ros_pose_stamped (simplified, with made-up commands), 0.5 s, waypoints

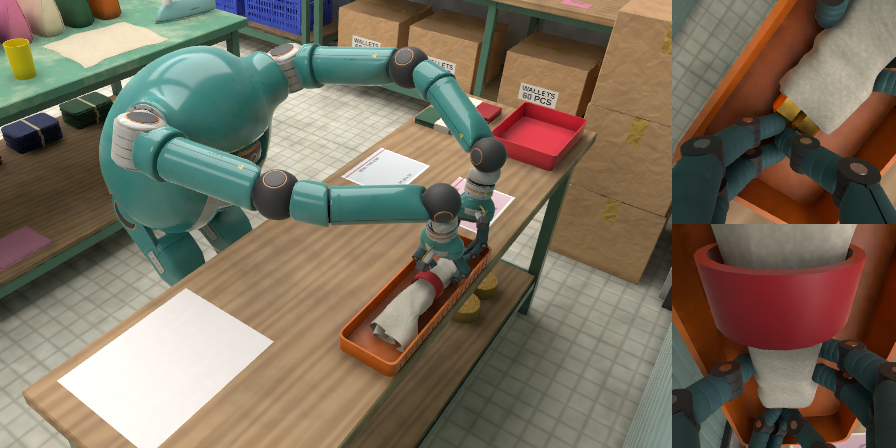R 674 38 28, -2 32 -95, -100 -1 2, 39, tips 0 -28 145, 12 28 146, -12 28 147. L 673 127 22, 0 -19 -98, -82 -56 11, 0, tips 0 2 145, 12 -7 147, -12 -5 145. Base. Camera 1033 -882 867, -45 66 -60, 81 59 3
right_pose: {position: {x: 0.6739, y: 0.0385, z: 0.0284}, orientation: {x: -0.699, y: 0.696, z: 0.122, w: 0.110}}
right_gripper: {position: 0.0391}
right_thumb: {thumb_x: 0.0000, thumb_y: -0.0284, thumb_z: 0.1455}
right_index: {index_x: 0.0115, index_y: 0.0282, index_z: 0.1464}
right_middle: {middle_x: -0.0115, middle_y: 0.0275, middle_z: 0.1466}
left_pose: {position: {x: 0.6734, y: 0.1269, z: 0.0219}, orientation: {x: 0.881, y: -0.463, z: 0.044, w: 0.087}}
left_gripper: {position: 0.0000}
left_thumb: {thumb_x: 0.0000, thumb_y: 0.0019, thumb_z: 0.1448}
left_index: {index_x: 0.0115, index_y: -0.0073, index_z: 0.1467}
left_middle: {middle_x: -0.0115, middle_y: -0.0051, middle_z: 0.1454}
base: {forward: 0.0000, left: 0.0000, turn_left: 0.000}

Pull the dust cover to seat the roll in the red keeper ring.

right_pose: {position: {x: 0.6734, y: 0.0529, z: 0.0284}, orientation: {x: -0.700, y: 0.694, z: 0.127, w: 0.108}}
right_gripper: {position: 0.0249}
right_thumb: {thumb_x: 0.0000, thumb_y: -0.0233, thumb_z: 0.1449}
right_index: {index_x: 0.0115, index_y: 0.0243, index_z: 0.1461}
right_middle: {middle_x: -0.0115, middle_y: 0.0237, middle_z: 0.1461}
left_pose: {position: {x: 0.6720, y: 0.1247, z: 0.0195}, orientation: {x: 0.880, y: -0.464, z: 0.045, w: 0.089}}
left_gripper: {position: 0.0004}
left_thumb: {thumb_x: 0.0000, thumb_y: -0.0009, thumb_z: 0.1437}
left_index: {index_x: 0.0115, index_y: -0.0047, index_z: 0.1449}
left_middle: {middle_x: -0.0115, middle_y: -0.0057, middle_z: 0.1449}
base: {forward: -0.0003, left: 0.0000, turn_left: 0.000}
